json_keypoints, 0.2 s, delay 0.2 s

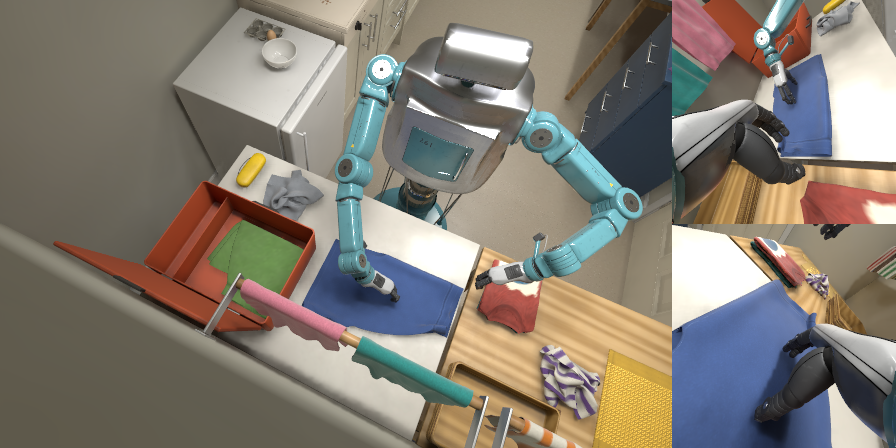R 558 11 30, 0 0 -100, 0 100 0, 93, tips 15 -7 124, 21 101 125, 4 101 125. L 432 302 184, 0 0 -100, -58 82 0, 50, tips 15 -14 124, 21 -80 126, 4 -79 125. Base. Camera 918 -1 1278, -38 -17 -91, -43 90 2
{"right": {"points": [558.1, 10.9, 150.2, 557.7, -45.6, 30.2, 557.9, 67.4, 30.2], "thumb": [14.6, -7.3, 124.0], "index": [21.1, 100.6, 125.5], "middle": [4.1, 100.8, 125.1]}, "left": {"points": [432.3, 302.0, 303.8, 411.6, 330.5, 183.9, 452.0, 273.4, 183.7], "thumb": [15.5, -14.3, 124.2], "index": [21.0, -79.5, 125.5], "middle": [4.4, -79.1, 125.2]}, "base": [0.0, 0.0, 0.000]}

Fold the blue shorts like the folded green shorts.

{"right": {"points": [558.1, 11.1, 135.2, 558.0, -45.6, 15.3, 558.3, 67.5, 15.2], "thumb": [14.7, -7.3, 124.0], "index": [21.0, 100.5, 125.5], "middle": [4.1, 101.0, 125.0]}, "left": {"points": [432.3, 302.6, 303.7, 411.5, 331.2, 183.8, 452.1, 273.8, 183.7], "thumb": [15.6, -14.4, 124.2], "index": [21.2, -80.3, 124.8], "middle": [4.4, -79.2, 125.2]}, "base": [0.2, 0.1, 0.000]}
